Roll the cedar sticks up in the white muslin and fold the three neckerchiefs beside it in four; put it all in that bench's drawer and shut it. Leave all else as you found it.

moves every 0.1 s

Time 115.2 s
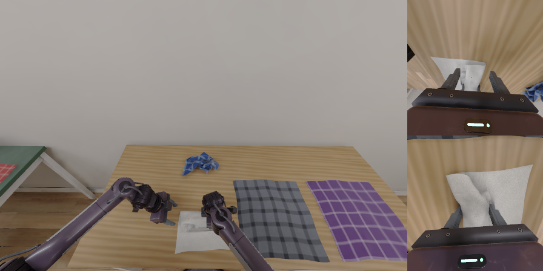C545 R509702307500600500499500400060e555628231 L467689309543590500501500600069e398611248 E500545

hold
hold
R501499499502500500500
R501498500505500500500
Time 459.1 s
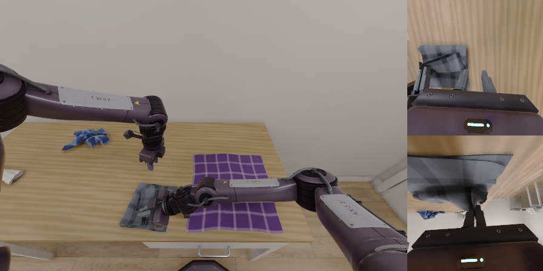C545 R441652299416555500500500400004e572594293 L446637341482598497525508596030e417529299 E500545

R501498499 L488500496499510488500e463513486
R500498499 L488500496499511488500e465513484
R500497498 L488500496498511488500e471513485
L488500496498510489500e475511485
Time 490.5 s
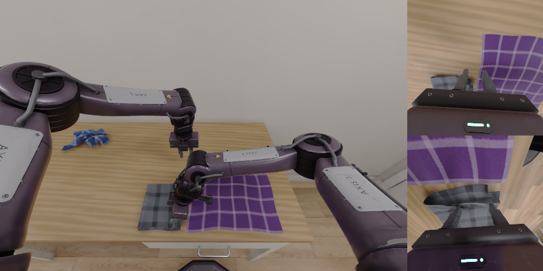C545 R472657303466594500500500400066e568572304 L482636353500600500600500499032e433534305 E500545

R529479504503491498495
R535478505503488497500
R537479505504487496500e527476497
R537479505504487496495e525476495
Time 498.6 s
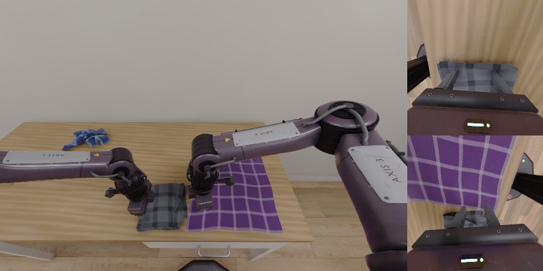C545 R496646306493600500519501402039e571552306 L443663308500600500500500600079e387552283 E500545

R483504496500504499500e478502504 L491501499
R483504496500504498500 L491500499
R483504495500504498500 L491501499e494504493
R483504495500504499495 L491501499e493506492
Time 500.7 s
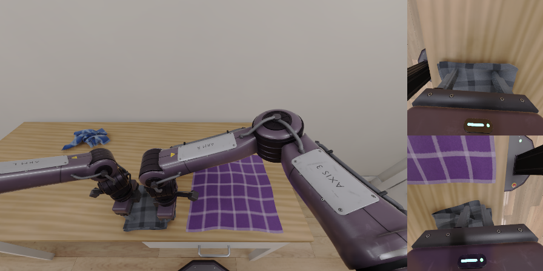C545 R470653300500600500500500400025e539557306 L431663308500600500500500600079e380553273 E500545

R480509494
R476511493
R481511494
R488510497
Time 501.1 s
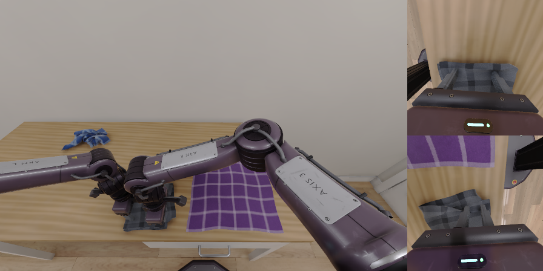C545 R462658299500600499500499400025e530561303 L432663308500600500500500600079e380553273 E500545

R495508498
R500507499
R502507500501500500497
R503506499
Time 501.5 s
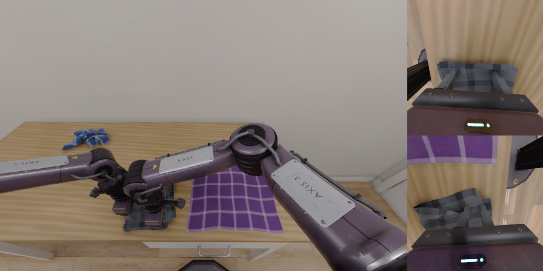C545 R461662298500600500500500400025e528563302 L432663308500600500500500600079e380553273 E500545

R506503498
R510500499
R512500500
R512500499
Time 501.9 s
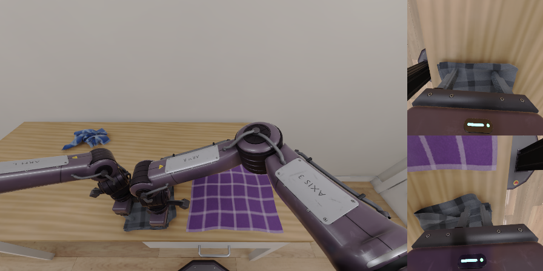C545 R465662298500600500500500400022e531563303 L432663308500600500500500600079e380553273 E500545

R512500499
R511500499
R510501498500500500503
R510501498
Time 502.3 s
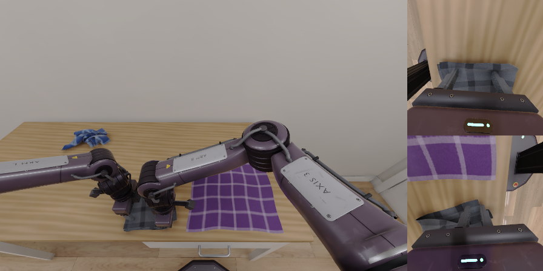C545 R469663298500600500500500400022e535563304 L431663308500600500500500600079e380553273 E500545

R510501498
R510500498e507497502
R511500499500500500497e506497502
R511500498e507499502
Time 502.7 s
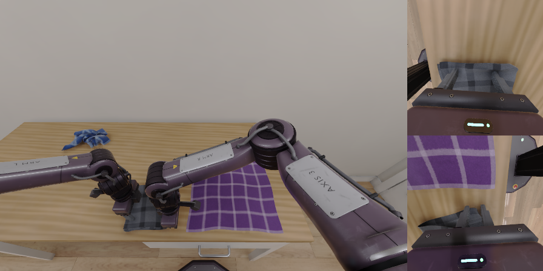C545 R473664297500600500500500400025e539563305 L431663308500600500500500600079e380554273 E500545

R511500498e508500502
R511499499500500500503
R510495499
R508491499500500500515
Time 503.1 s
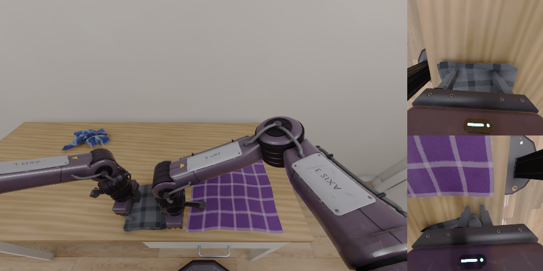C545 R478662297500600500500500400022e543562306 L431663308500600500500500600079e380554273 E500545

R506486500
R506483501500500500522
R505483501
R504486500
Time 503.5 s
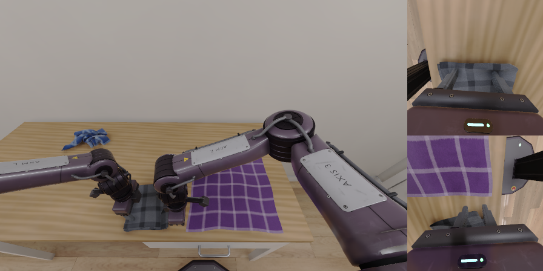C545 R480655298500600500500500400040e546559307 L431663308500600500500500600079e380554273 E500545

R503492499
hold
hold
hold
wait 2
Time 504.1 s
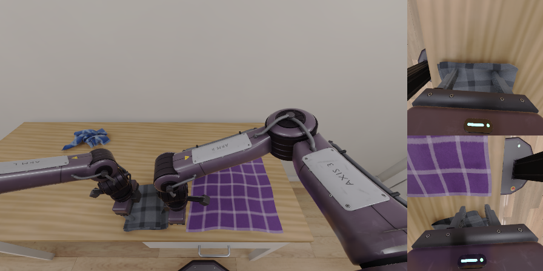C545 R480654298500600500500500400044e547558307 L431663308500600500500500600079e380554273 E500545

R494499500500500501497
R486498500500500502495
R477497500500500504500
R470496500500500505500
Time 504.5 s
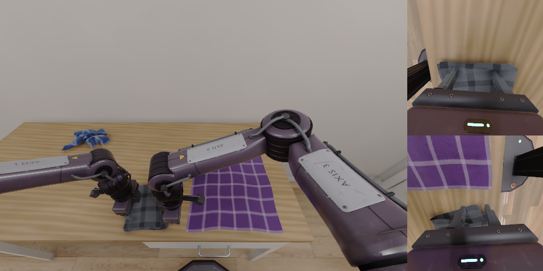C545 R474654298497600500500500400044e544558307 L431663308500600500500500600079e380554273 E500545

R467496501500500506500e481501496
R467497500500500506495e482500496
R472501500
R477505499500500501496
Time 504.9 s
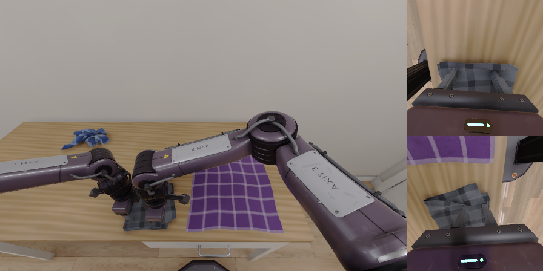C545 R461652299490600500500500400034e535558305 L431662308500600500500500600079e380553273 E500545

R485508499
R493510499501500501500
R499511500
R503511499
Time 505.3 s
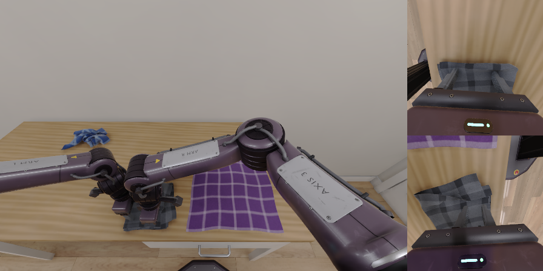C545 R455657299490599500500500400030e531561303 L432662308500600500500500600079e380553273 E500545

R506507499
R509503499
R510498499
R511494499
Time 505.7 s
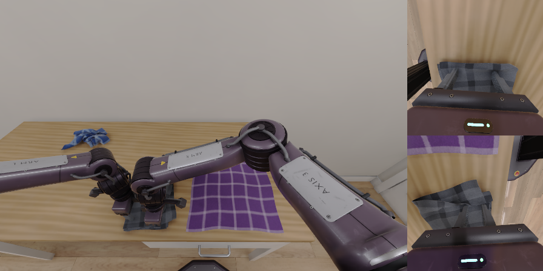C545 R458659299489599500500500400030e534562304 L432662308500600500500500600079e380553273 E500545

R511493500
R511494500
R511497499500500499500
R511499499
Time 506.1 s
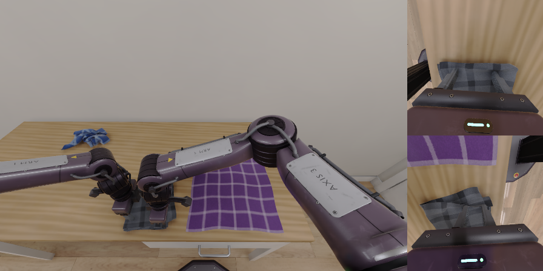C545 R463656299490599500500500400030e538561305 L431662308500600500500500600079e380553273 E500545

R509500499500500497500
R507501499500500496500
R506501499500500496500
R506501499500500496500
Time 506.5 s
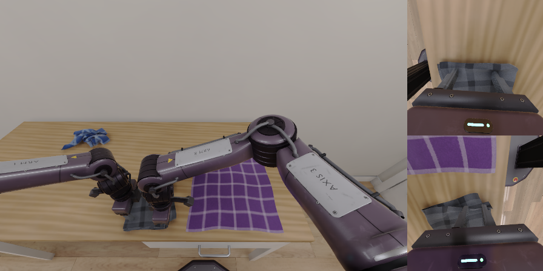C545 R466657299495600500500500400030e537560305 L431662308500600500500500600079e380553273 E500545

R507502499500500496500
R508503499500500496500
R508505499
R508507499
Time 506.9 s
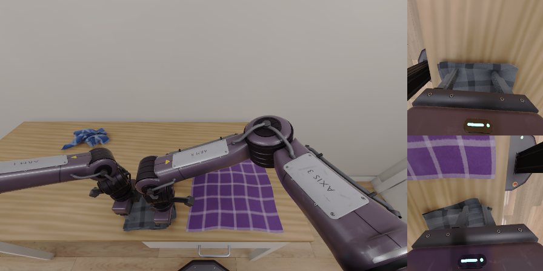C545 R468658299500600500500500400030e536561305 L431662308500600500500500600079e380553273 E500545

R508508499
R507508499e502501500
R507506499
R508502498500500500505
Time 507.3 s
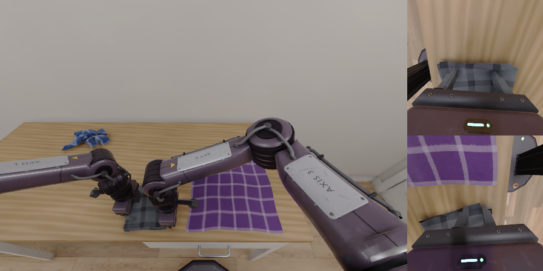C545 R472663299500600500500500400030e538562305 L431663308500600500500500600079e380554273 E500545

R510494498
R510486499500500500510
R511484499
R511484499500500500514
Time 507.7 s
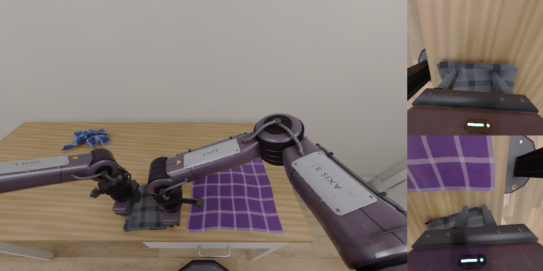C545 R476659298500600500500500400040e543560306 L431663308500600500500500600079e380554273 E500545

R509485500
R507488499
R504493499
hold
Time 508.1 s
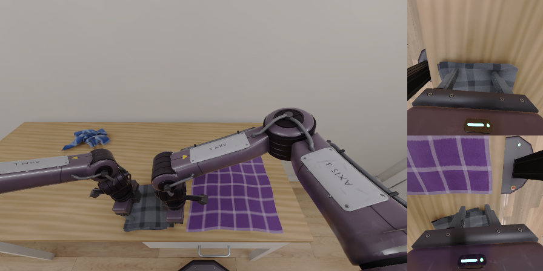C545 R478654298500600500500500400044e546557307 L431663308500600500500500600079e380554273 E500545

hold
R501500499
hold
hold
R501500499
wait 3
L501495499500500500497
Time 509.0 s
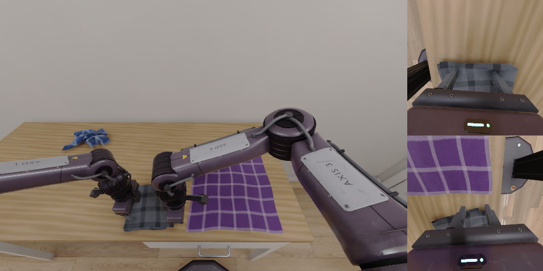C545 R479654298500600500500500400044e546557307 L431663308500600500500500600079e380554273 E500545

L501489500
R500500499 L502482503501500500495
L505480506
R498500498 L511484515
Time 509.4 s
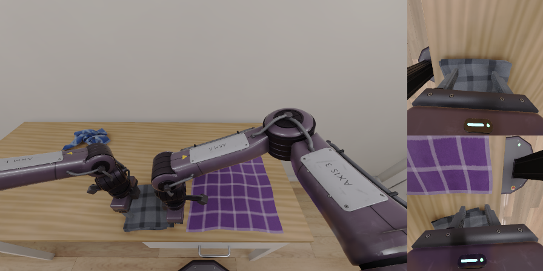C545 R479654298500600500500500400044e546557307 L432657310500600501500499600073e380552272 E500545

R497501499500500500497 L517490525499500501495
R496502500 L520494531e522495531
R496503500 L520496531500500500495e524495529
R495502498 L521496528
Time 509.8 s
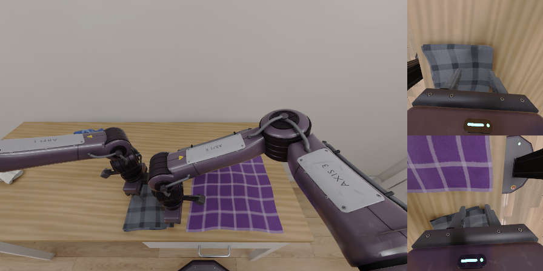C545 R476655298500600500500500400044e544558306 L440653322500600500500500600064e388549283 E500545

R494501498 L522497524500500500495
R493502498 L524499517
R493503499 L526502510501500500495
R494503499 L526504505
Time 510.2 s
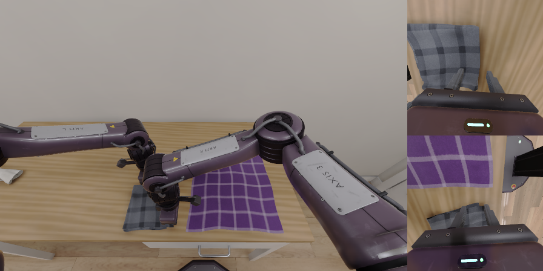C545 R473656298500600500500500400041e540559306 L450653330500600500500500600054e398549292 E500545

R494502499e493498498 L524504503500500500495
R495501499 L520503501
R496501499 L515503500501500500495
L508501500
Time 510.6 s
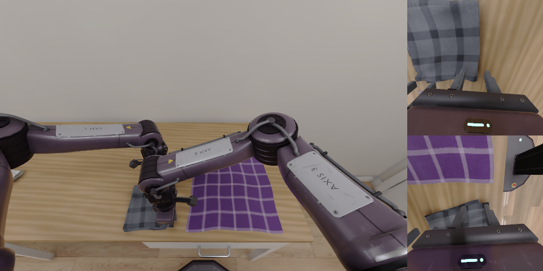C545 R470657298500600500500500400041e537559305 L459656331500600500500500600044e404552297 E500545

L503499500500500500495
hold
L500499499500500500495
hold
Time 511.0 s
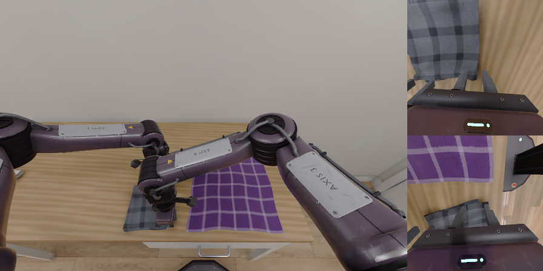C545 R470657298500600500500500400041e537559305 L459656332500600500500500600034e404552297 E500545

L501499499500500500495
R501500499 L503500499
R500501499 L507503498
R500502499 L510505498
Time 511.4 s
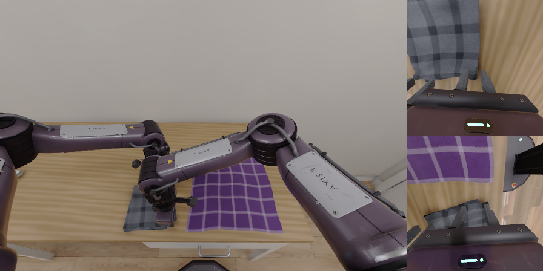C545 R470658298500600500500500400041e537559305 L461657332500600500500500600029e405552298 E500545

R499503499 L512506498
L510507498
R500501499 L506507498
L503507498
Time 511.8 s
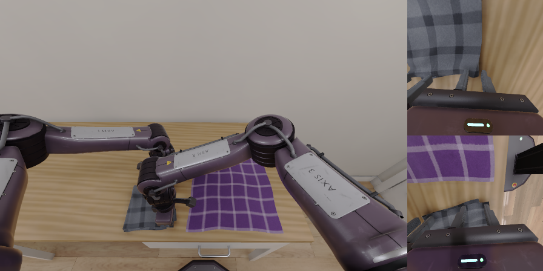C545 R469659298500600500500500400041e536560304 L464660331500600500500500600029e408554299 E500545

L501506499
L500503499
hold
hold
hold
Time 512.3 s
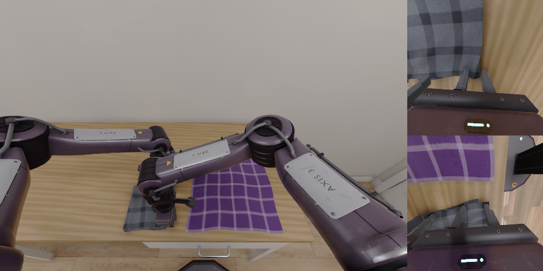C545 R469659298500600500500500400041e536560304 L464662331500600500500500600029e409556300 E500545

hold
L501499500501500500495
L501499499
L501499498500500500500
hold
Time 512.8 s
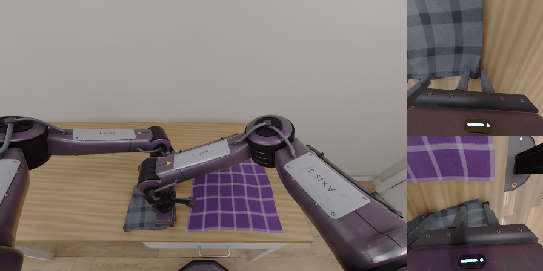C545 R469659298500600500500500400041e536560304 L464662331500600500500500600025e408556299 E500545

L501499499500500500497
hold
hold
hold
R501499499 L501499499500500500495
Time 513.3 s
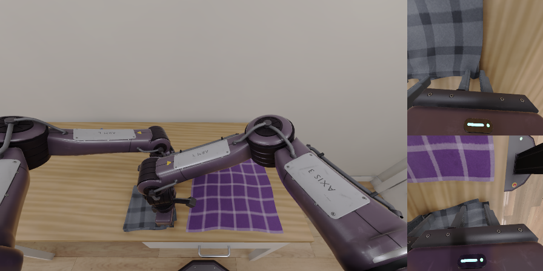C545 R469659298500600500500500400041e536560305 L464662331500600500500500600021e408556299 E500545

hold
L501500499500500500497
hold
L500499499500500501497
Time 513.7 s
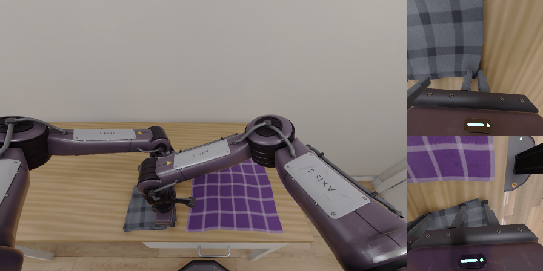C545 R469659298500600500500500400041e536560305 L464662331500600500500500600013e408556299 E500545

hold
L501499498500500500497
hold
hold
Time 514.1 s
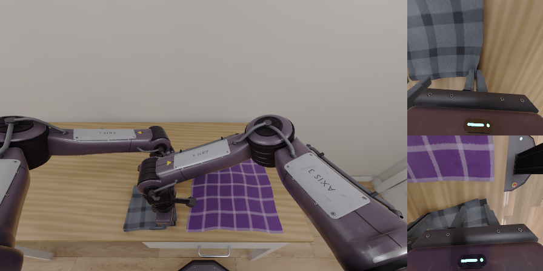C545 R469659298500600500500500400041e536560305 L464662331500600500500500600005e408556300 E500545

L501500499500500500497
hold
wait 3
L501500499500500500505
hold
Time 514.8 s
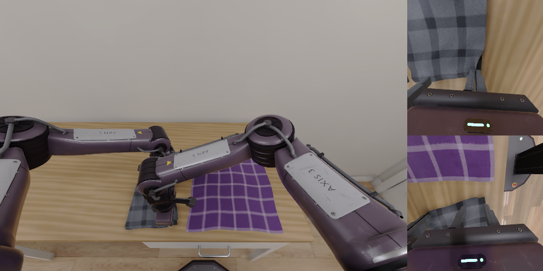C545 R469659298500600500500500400041e536560305 L464662331500600500500500600003e409556300 E500545

hold
hold
hold
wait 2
R501500500 L501500499499500500500
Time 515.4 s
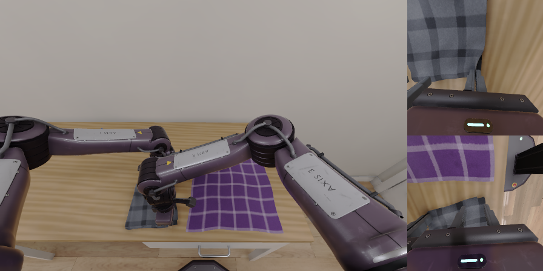C545 R469659298500600500500500400041e536560305 L464662331500600499500501600003e409556300 E500545

R501501501 L501499499496500500500
R501502503 L500499499493500500500
R500502504 L500499499492500500500
R500503503 L500499499492500500500
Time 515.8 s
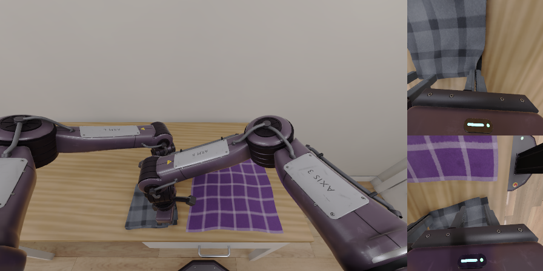C545 R469660300500600500500500400041e536560304 L464661331500599489500511599003e411556301 E500545

R501503503 L500499498491500500500
R501502503 L500499498491500500500
R501502503 L501498499491500500500
R501502502 L501498498493500500500
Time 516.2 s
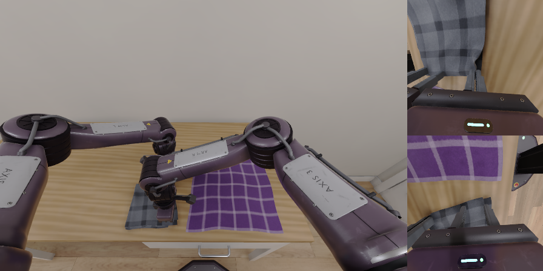C545 R469661301500600500500500400041e536561304 L464661331500597476500524597003e416557303 E500545

R501502502 L500498498495500500500
R500502500
R500502499 L501499499
R501503499500500500497
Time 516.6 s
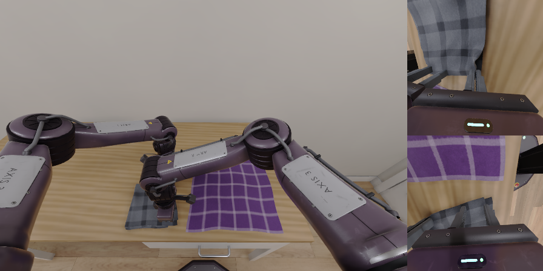C545 R469663302500600500500500400041e536562304 L464661331500596473500527596003e418557304 E500545

R501504499500500500496
R501504499501500500509
R501504499501500500490
R502504499
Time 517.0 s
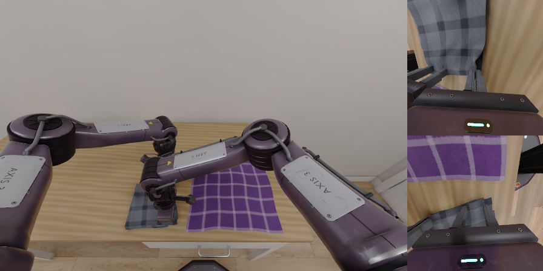C545 R469663302500600501500501400038e535562304 L464661331500596473500527596003e418557304 E500545

R502504499499500500503
hold
hold
hold
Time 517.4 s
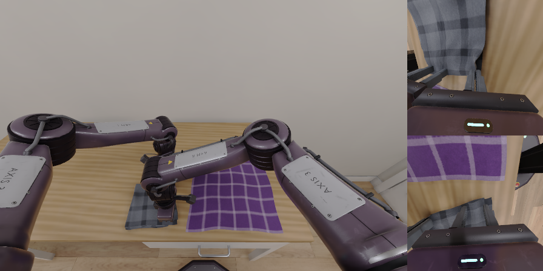C545 R469663302499600500500500400040e535562304 L464661331500596473500527596003e418558304 E500545

hold
hold
R502504499500500499495
hold
hold
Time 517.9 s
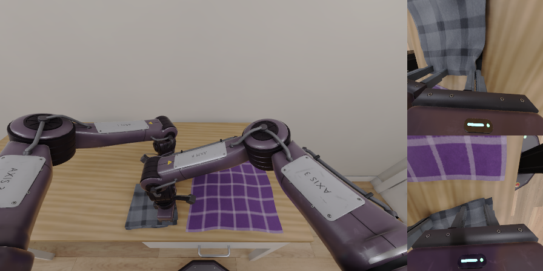C545 R469663302500600500500500400039e535562304 L464661331500596473500527596003e418557304 E500545

hold
R502504499500500500497
hold
R502504499500500500495
